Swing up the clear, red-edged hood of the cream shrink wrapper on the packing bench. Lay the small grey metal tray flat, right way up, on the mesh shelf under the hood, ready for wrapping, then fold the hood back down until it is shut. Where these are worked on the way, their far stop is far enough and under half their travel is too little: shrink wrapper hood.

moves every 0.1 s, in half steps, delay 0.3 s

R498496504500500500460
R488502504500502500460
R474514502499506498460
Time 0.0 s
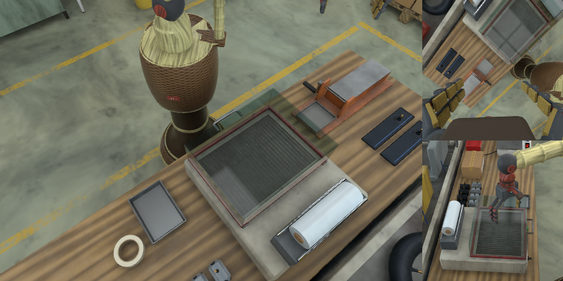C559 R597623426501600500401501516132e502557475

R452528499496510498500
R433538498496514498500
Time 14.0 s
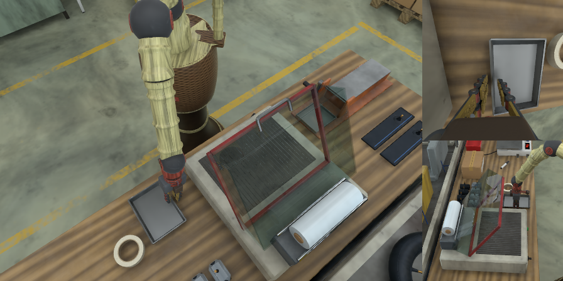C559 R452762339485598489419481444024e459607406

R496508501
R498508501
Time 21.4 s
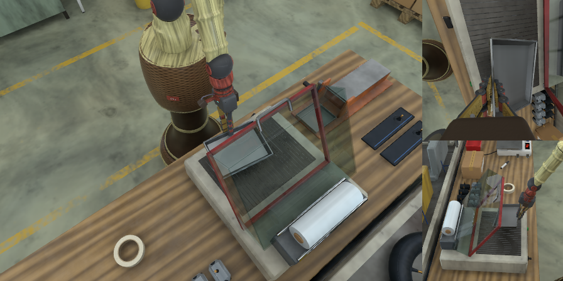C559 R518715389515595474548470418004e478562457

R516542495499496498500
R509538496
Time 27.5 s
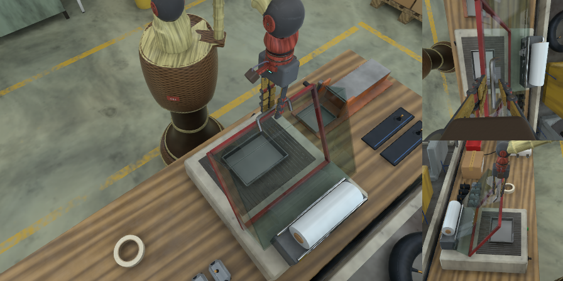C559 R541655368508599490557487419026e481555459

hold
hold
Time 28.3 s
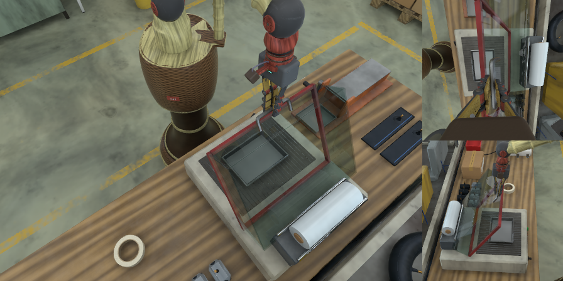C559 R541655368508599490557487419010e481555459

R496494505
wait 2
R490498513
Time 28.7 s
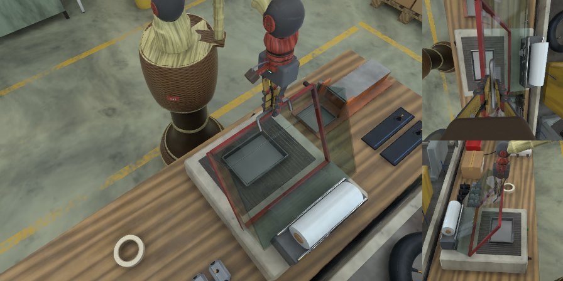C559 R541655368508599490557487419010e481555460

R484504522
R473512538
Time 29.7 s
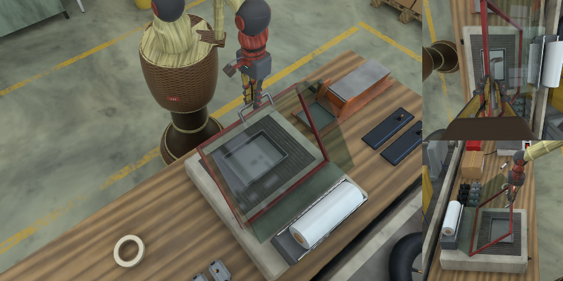C559 R527670387510598486557482420011e471550474

R455570559501500502500e500504497
R458576557501500502500e504510489
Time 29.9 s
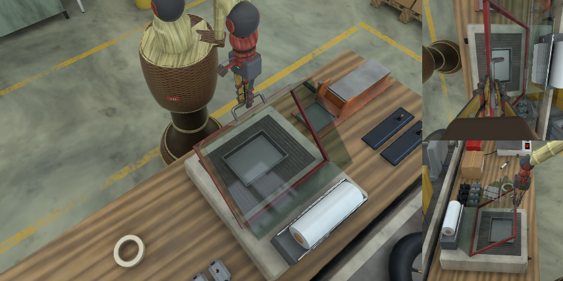C559 R522679394511598485557481420011e469550477

R460578553501500502500e510512483
R462580549501500502500e514516472
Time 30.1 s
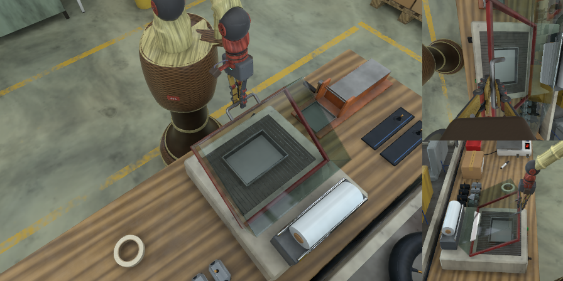C559 R519685398511598484557480420011e468550478

R464582545503500500500e521518464
R467578540501500502500
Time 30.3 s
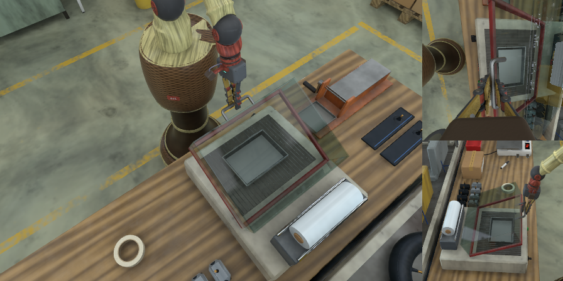C559 R515696404512598483557479420011e468551477

R471572534501500502500
R476562528
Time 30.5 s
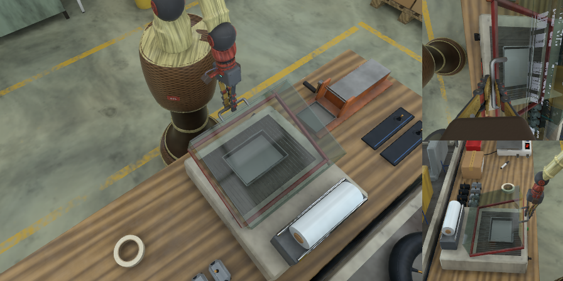C559 R513703407513598482556478420011e470553474

R478552524504500502500
R483540520
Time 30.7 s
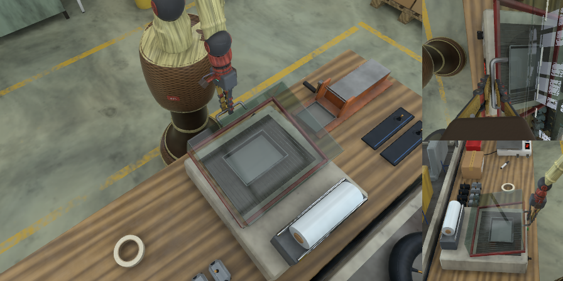C559 R511711409514597481556476421011e472555471

R483532518
R485526516
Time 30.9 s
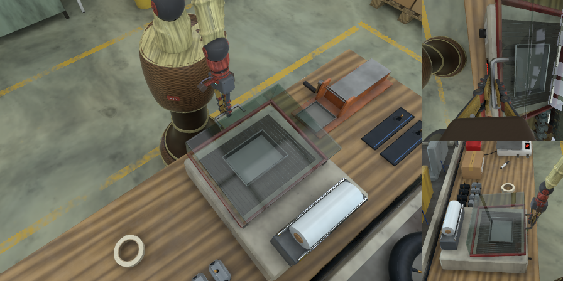C559 R510717411514597481556476421011e474557467

R486522515502500503500
R485516514
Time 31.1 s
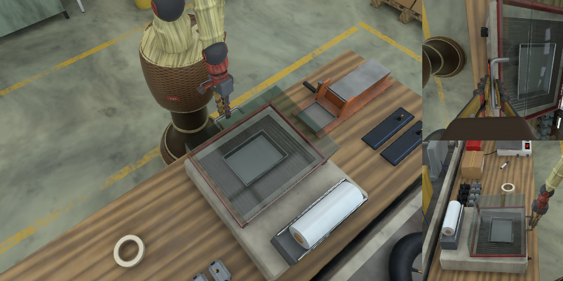C559 R509720411514597481556476421011e475559465

R487514512
R487512512
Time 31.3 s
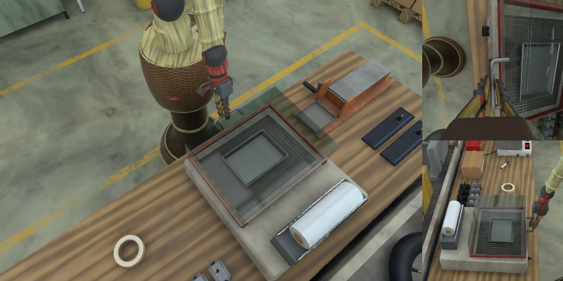C559 R509723412514597481556476421011e476561464

R487512512503500500500
R487512512
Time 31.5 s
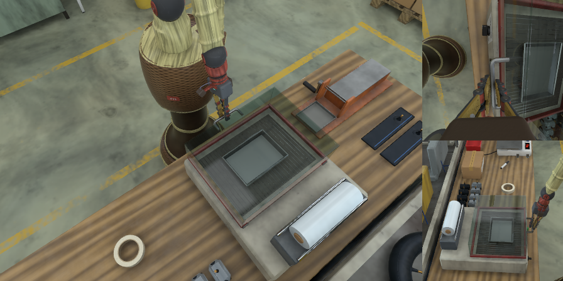C559 R509724412514597480556476421011e476561463

R487510512
R487508512
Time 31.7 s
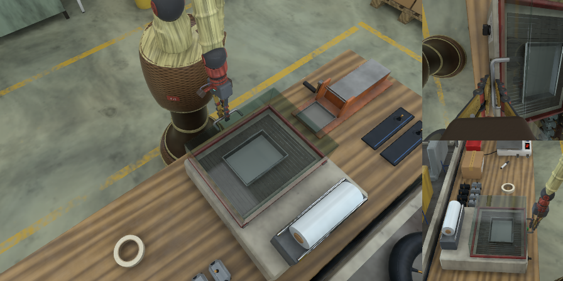C559 R509725412514597480556476421011e476563463

R487510512504500502519
hold
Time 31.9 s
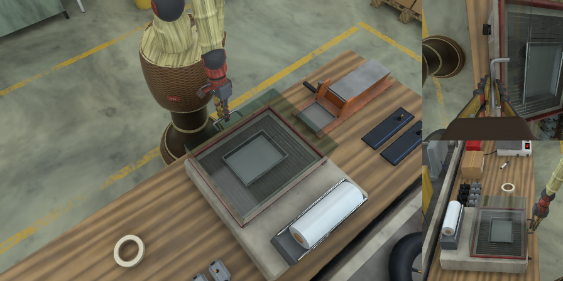C559 R509726412514597480556475421011e476564464

hold
hold
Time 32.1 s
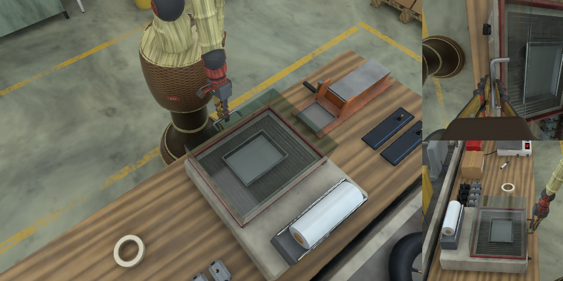C559 R509726412514597480556475421011e476564464

R492508509
hold
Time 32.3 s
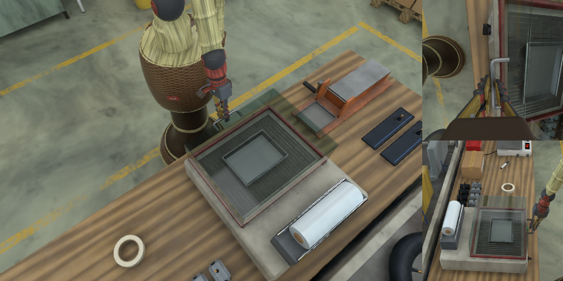C559 R508726413514597480556476421017e476564464

hold
R500498503
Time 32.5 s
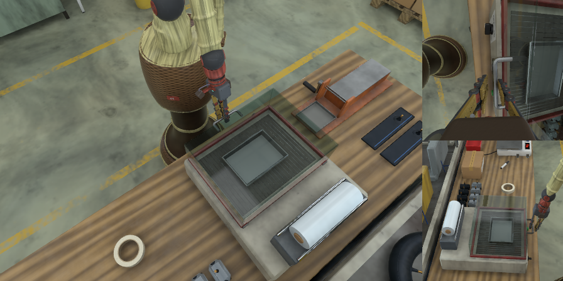C559 R507727414514597481556477421030e476564463

hold
hold
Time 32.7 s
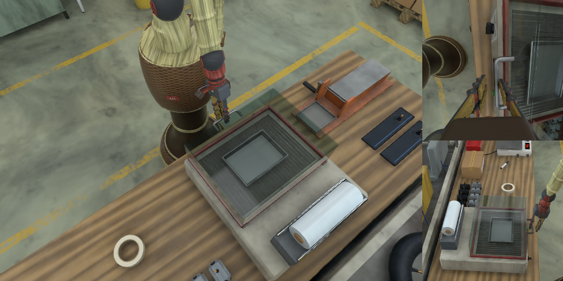C559 R507728414513597481556477421030e477565462

hold
R494482505
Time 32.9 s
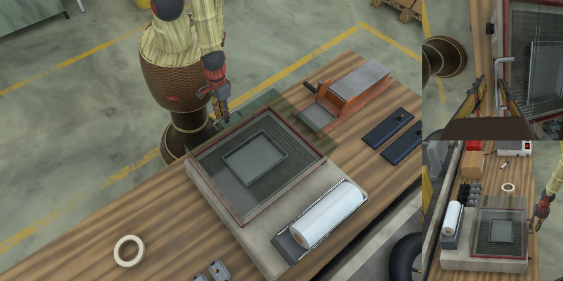C559 R507728414513597481556477421030e477564462

R493464508
R491444512
R489432516
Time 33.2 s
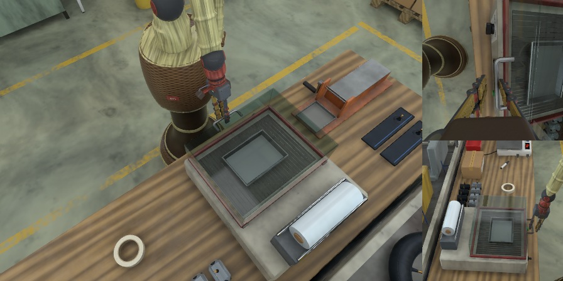C559 R507727414513597481556477421030e476564463

R489418516
R489408516500500500540
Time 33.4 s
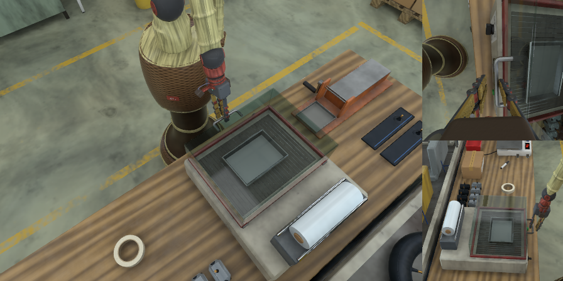C559 R507723414513597481556477421030e474559467

R488400514501500502540
R490398513501500502540
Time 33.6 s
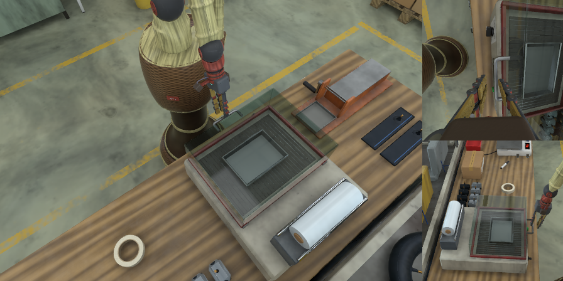C559 R505713416514597481556477421030e470555474

R491406512501500502540
R491420512501500502540
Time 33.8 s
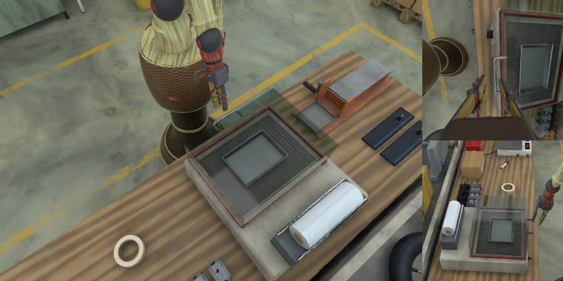C559 R505705417514597481556476421030e464550484

R493438508501500502540
R495456506502500499540
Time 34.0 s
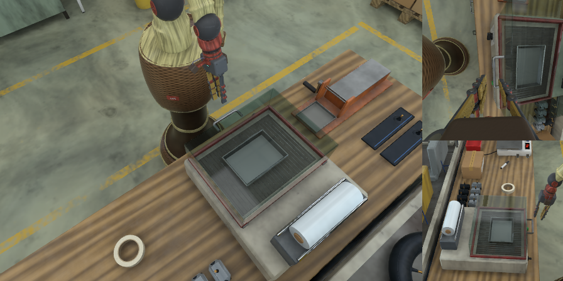C559 R504695419513597481556476421032e459548493

R498478504502500499540e496492508
R498492504500500500540
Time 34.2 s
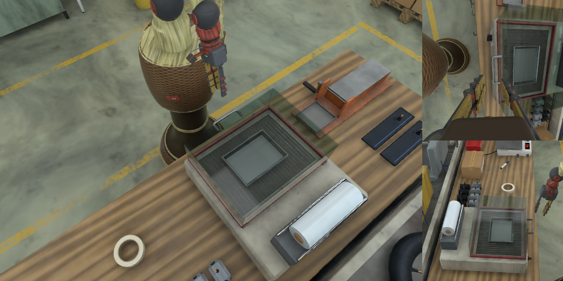C559 R503687420513597481556477421047e455547499

R500496503500500500540
R498498504500500500540
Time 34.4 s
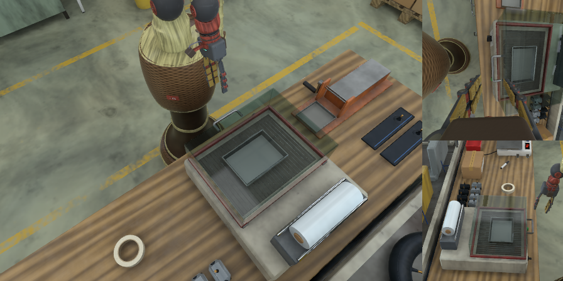C559 R503683420514597481556477421065e454546500

R497496502500500500540
R497496502500500500536
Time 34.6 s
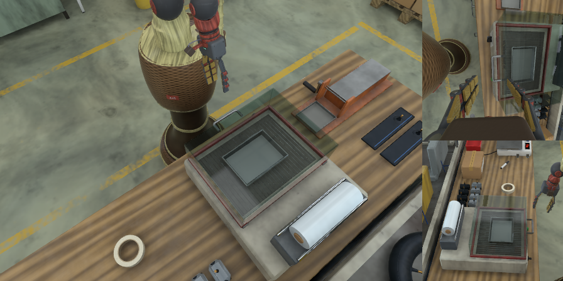C559 R503683420513597481556477421083e455546500

hold
R500498503
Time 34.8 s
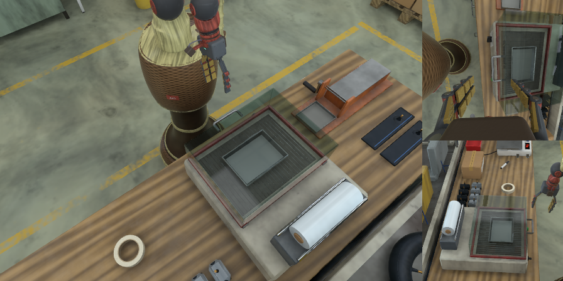C559 R503683420513597481556477420105e455546500

hold
hold
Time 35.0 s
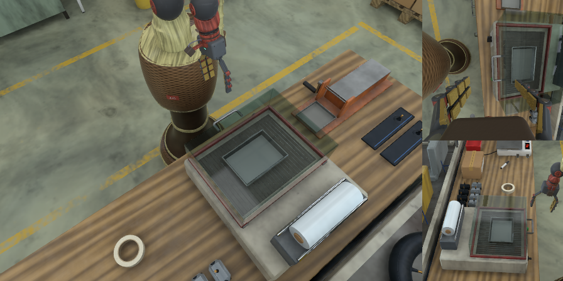C559 R503683420513597482556477420122e455546500

hold
hold
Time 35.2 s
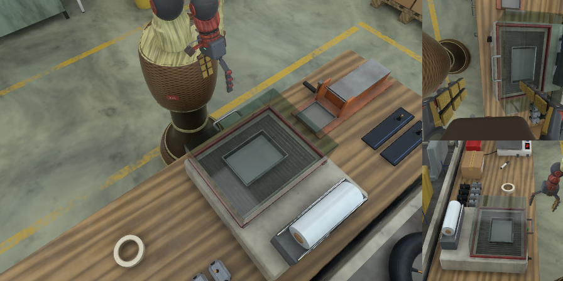C559 R503683420513597482556477420132e455546500

hold
hold
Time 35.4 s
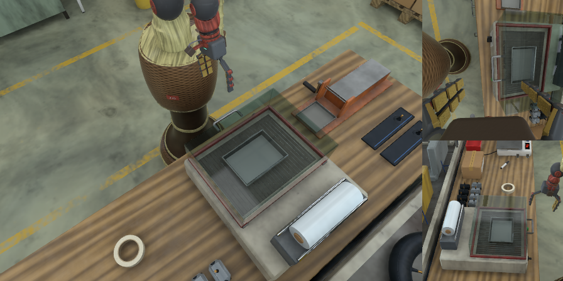C559 R503683420513597482556477420132e455546500

hold
hold
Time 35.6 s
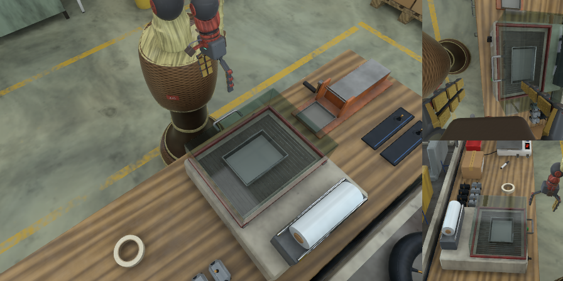C559 R503683420513597482556477420132e455546500

hold
hold
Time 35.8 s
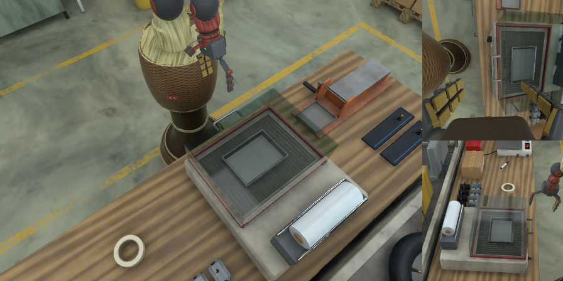C559 R503683420513597482556477420132e455546500

hold
hold
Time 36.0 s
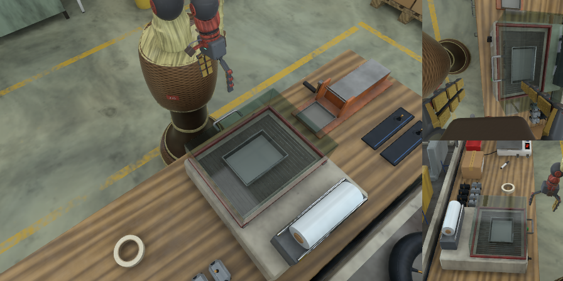C559 R503683420513597482556477420132e455546500

done
